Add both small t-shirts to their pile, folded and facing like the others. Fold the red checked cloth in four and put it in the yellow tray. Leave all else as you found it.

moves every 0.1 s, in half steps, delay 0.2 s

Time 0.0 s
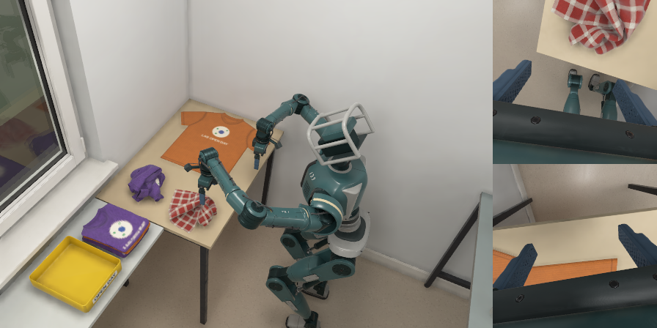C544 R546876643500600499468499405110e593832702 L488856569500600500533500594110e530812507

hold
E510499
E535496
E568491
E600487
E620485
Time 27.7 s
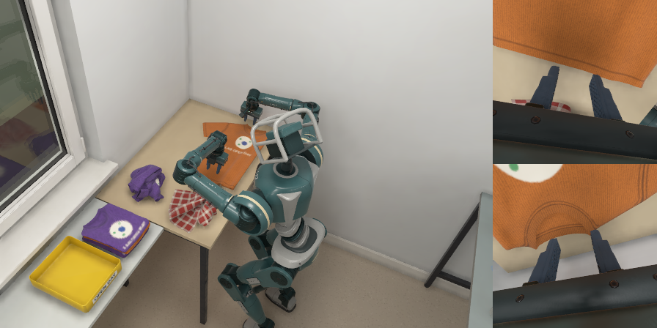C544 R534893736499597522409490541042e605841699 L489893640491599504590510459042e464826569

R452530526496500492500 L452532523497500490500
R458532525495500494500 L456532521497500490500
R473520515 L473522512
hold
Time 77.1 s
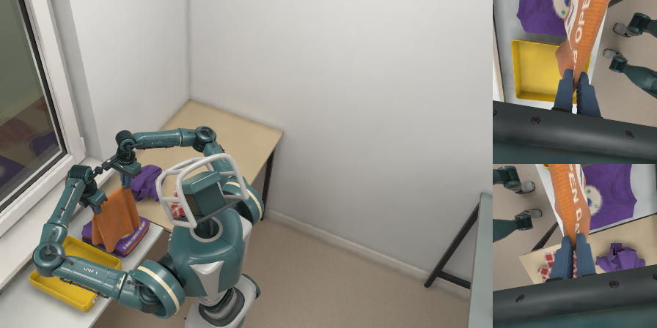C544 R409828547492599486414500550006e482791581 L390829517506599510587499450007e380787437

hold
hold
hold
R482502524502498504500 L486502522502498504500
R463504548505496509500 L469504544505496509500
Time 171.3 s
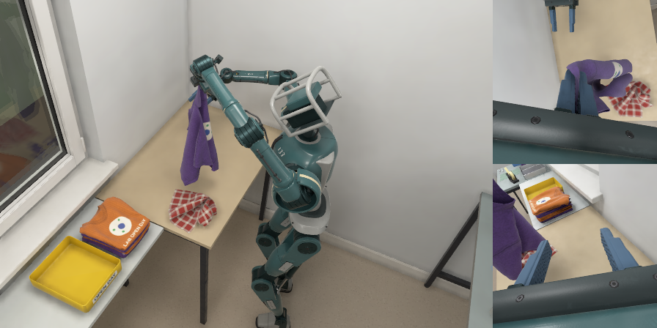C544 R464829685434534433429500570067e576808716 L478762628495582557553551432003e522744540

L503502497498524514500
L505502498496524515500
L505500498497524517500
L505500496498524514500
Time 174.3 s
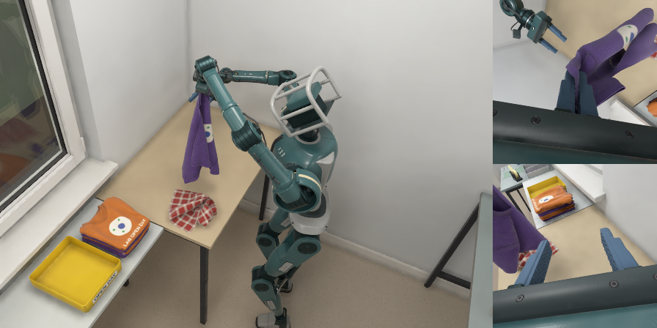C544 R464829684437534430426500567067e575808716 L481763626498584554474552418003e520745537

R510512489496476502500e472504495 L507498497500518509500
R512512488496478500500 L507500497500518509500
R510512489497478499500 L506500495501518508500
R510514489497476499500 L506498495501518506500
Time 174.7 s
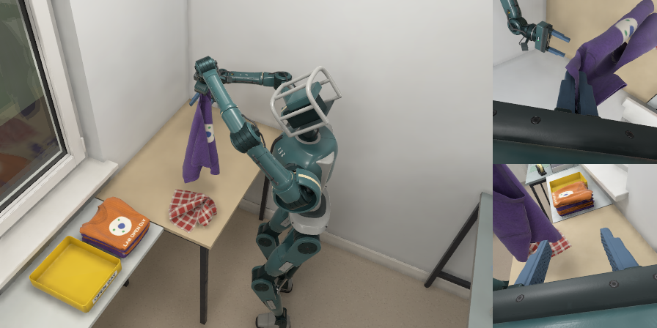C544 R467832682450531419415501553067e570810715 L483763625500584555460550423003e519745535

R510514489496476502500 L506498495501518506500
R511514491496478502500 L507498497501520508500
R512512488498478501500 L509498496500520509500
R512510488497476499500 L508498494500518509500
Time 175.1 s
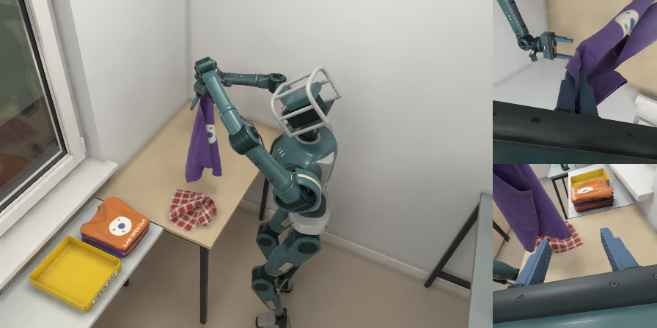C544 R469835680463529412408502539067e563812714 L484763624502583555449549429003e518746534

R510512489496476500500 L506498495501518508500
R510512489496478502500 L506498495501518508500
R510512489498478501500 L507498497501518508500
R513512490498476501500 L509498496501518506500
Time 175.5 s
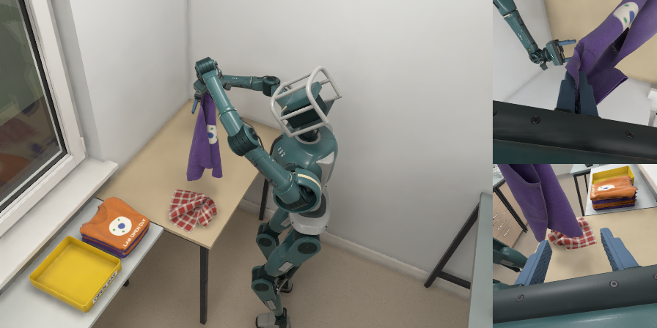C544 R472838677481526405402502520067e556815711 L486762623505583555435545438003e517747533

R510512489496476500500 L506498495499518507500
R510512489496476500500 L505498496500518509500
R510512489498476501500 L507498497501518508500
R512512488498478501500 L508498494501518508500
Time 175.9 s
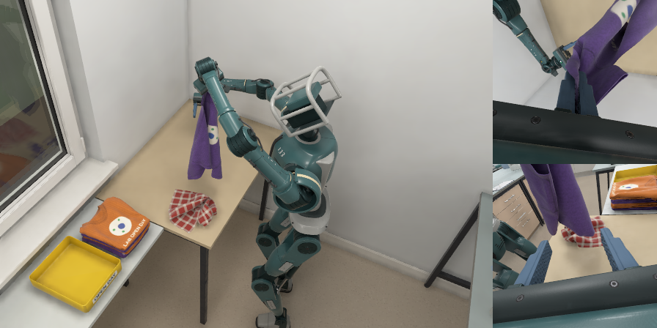C544 R474840675495524403400501505067e548817707 L487762622508584554426541447003e517747532

R512512488498478501500 L508498494501518508500
R511512491497478499500 L507500497501516506500
R506508493497486499500 L504500498500510504500
hold
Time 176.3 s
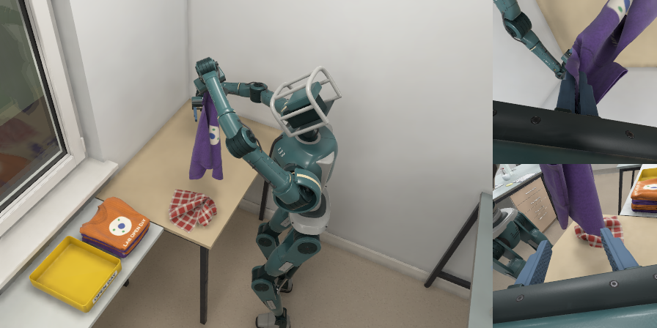C544 R477843672514522403401501486067e541819702 L489762621510584554416536459003e516748531

hold
hold
hold
hold
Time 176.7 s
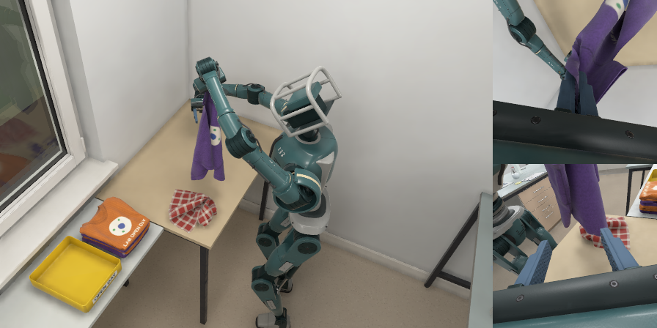C544 R477844672518521404402501482067e538820700 L489762621510584553415535461003e516748531

hold
hold
hold
hold
hold
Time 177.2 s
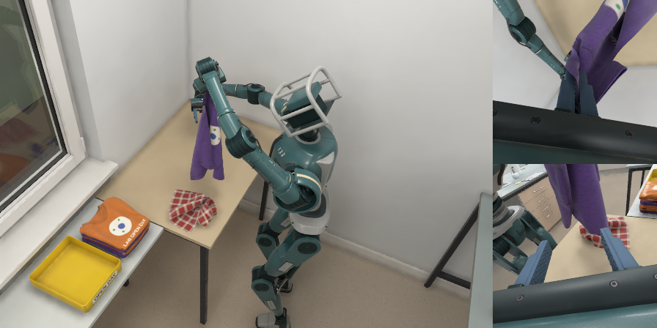C544 R477844672518521404402501482067e538819700 L489762621510584553415535461003e516748531

hold
hold
hold
hold
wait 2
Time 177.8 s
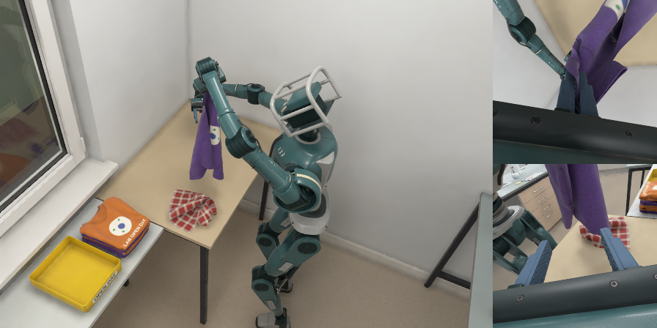C544 R477844672518521404402501482067e538819700 L489762621510584553415535461003e516748532

hold
hold
hold
hold
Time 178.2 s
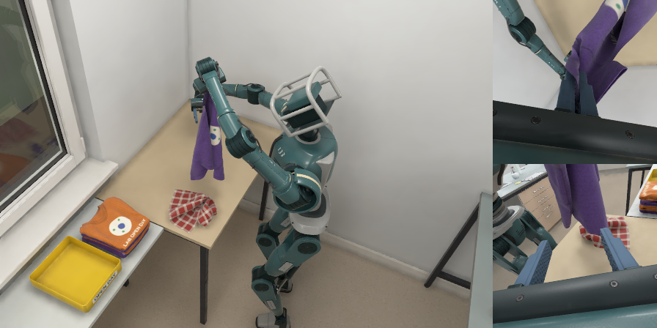C544 R477844672518521404402501482067e538819700 L489762621510584553415535461003e516748532

R501500497500500500497
R506502484498498501500
R510506469
R513506459498498501500
R513506459497498499495
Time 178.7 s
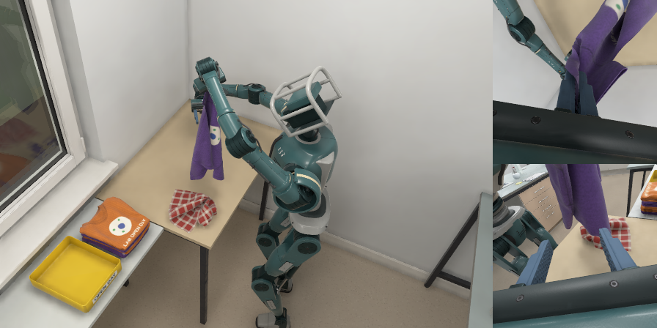C544 R478844669519520404402500481064e539820700 L489762621510584553415535461003e516748531

R513506459497496499500
R513506459e510502509
R513506459498498501500e510500509
R513506459496498500495e511502506
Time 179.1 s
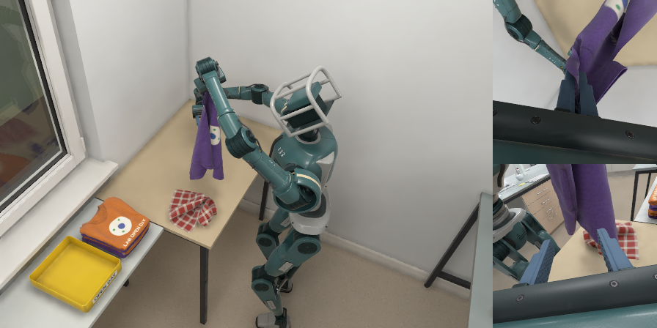C544 R481845660521519404402500479059e543821703 L489762621510584553415535461003e516748531

R513508461496498500500
R513508461497496499500
R513506459
R513506459498498501495
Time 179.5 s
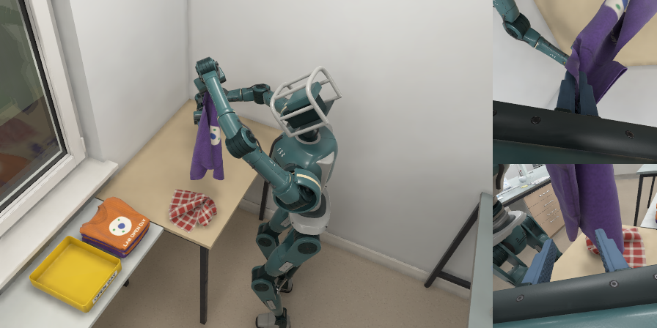C544 R484847652523517404403500477054e545822704 L489762621510584553415535461003e516748532

R513506459498498501500
R513506459497496499500
R513506459497496499500
R512506462
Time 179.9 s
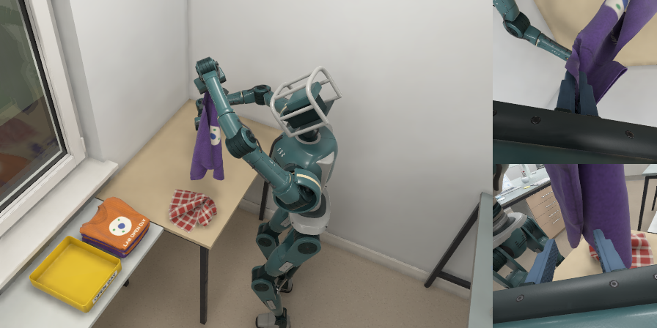C544 R486848643525516404403500475049e546823704 L489762621510584553415535461003e516748532

R507504477498500501500
R503500492498500501497
R500500500
hold
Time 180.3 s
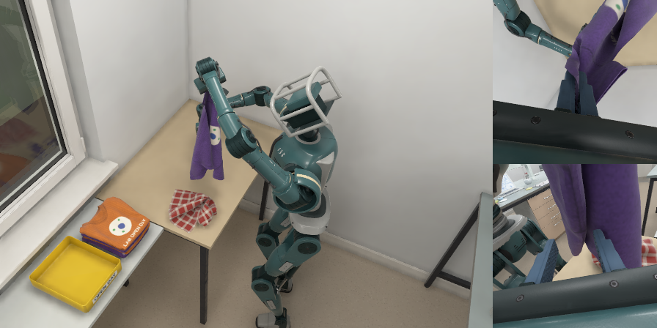C544 R489849636526514404404500474049e546825704 L489762621510584553415535461003e516748532

hold
hold
R502500490
R506500480
R506502475
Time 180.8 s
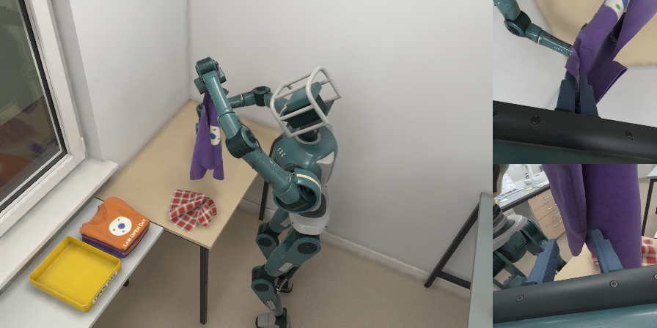C544 R488849636526514404404500474046e546825704 L489762621510584553415535461003e516748532

R506502475
R506500475
R505500478
R505502478e497498499
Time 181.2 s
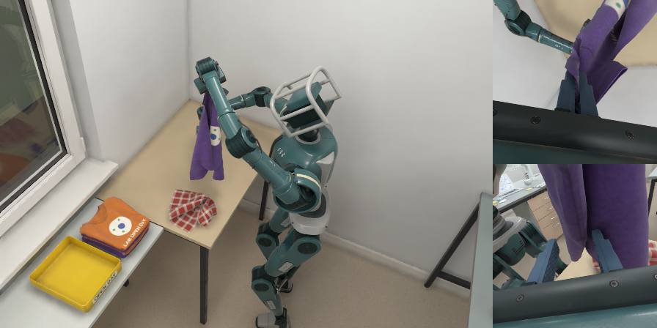C544 R490849631526514404404500474046e547826704 L489762621510584553415535461003e516748532

R506502475e497496499
R506500475
R505500478
R503502488
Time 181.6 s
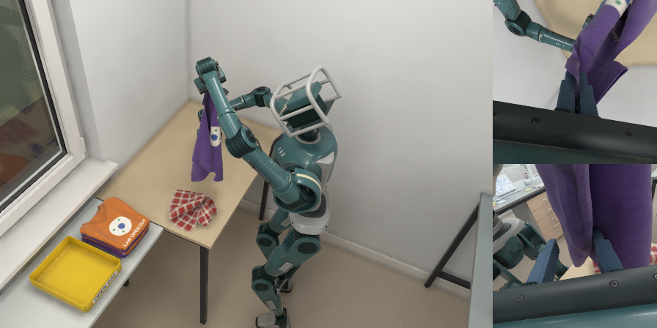C544 R491850626526514404404500474046e546825704 L489762621510584553415535461003e516748531

hold
R500500500
hold
hold
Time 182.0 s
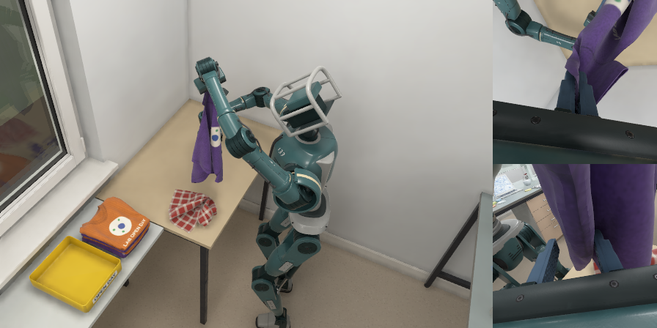C544 R492850623526514404404500474046e546826703 L489762621510584553415535461003e516748531

hold
hold
hold
hold
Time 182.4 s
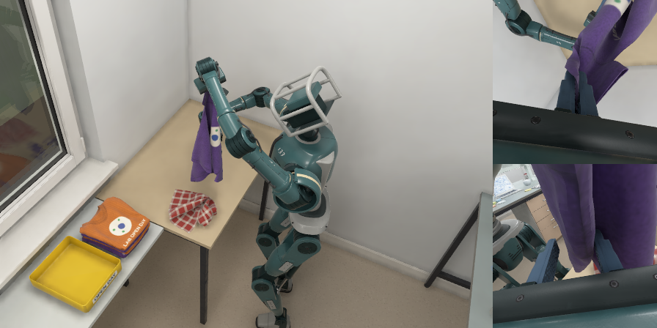C544 R492850623526514404404500474046e546826703 L489762621510584553415535461003e516748531

hold
hold
hold
hold
hold
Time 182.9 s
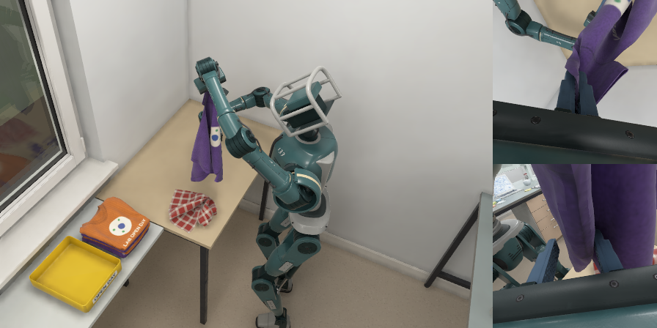C544 R492850623526514404404500474046e546826703 L489762621510584553415535461003e516748531

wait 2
R501500497502500499493
R499500494502500499485
R499500492
R499500492500500500489
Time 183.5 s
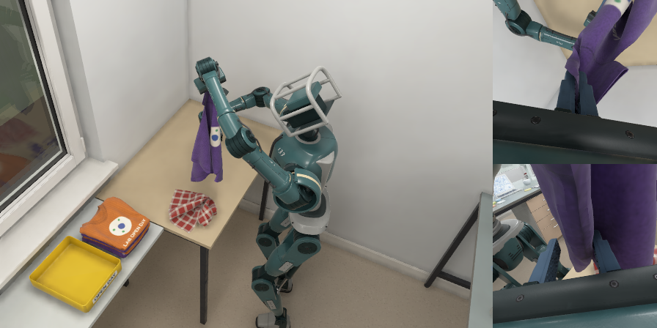C544 R492850623526514405404500474042e546826703 L489762621510584553415535461003e516748531

R499498494
R500498496500500500490
R500500496
R498500495500500500493
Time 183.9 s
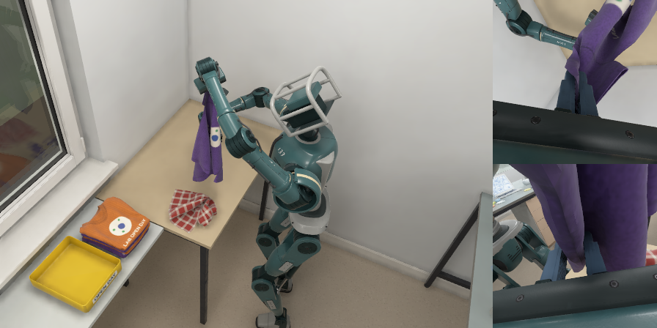C544 R492850621526514405404500474018e545826703 L489762621510584553415535461003e516748531

R498500496500500500494
R497500497
hold
hold
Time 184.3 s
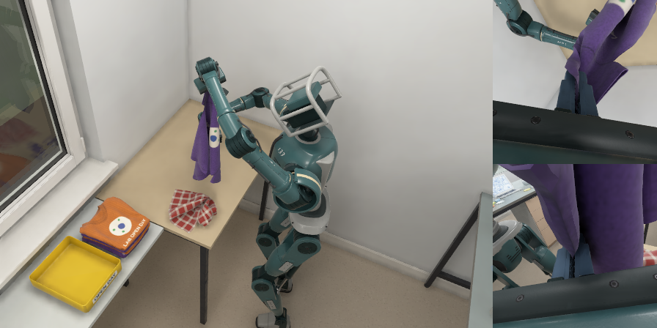C544 R491850621526515405404500474003e545826703 L489762621510584553415535461003e516748531

hold
hold
hold
hold
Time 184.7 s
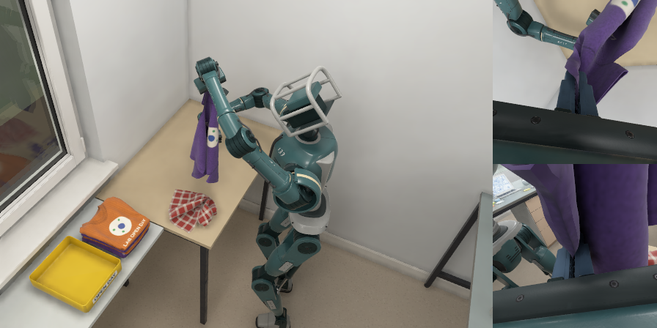C544 R491850620526515405404500474003e545826702 L489762621510584553415535461003e516748531

hold
hold
hold
hold
